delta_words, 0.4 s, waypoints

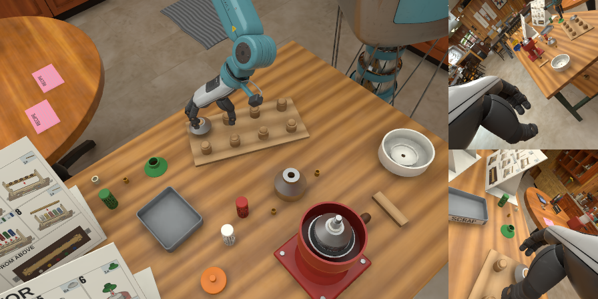R -90 664 544, 0 100 0, -100 0 4, 71, tips 15 4 125, 24 89 126, 7 90 126. L 807 451 535, 0 100 0, 77 0 64, 28, tips 15 -26 124, 24 -68 125, 6 -68 125. Base. Camera 788, -8 82 57, 100 10 0

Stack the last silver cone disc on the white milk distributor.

R left 52 down 49 away 70 cw 14 open 1t500500500i500500500m500499500 L right 0 B500500500
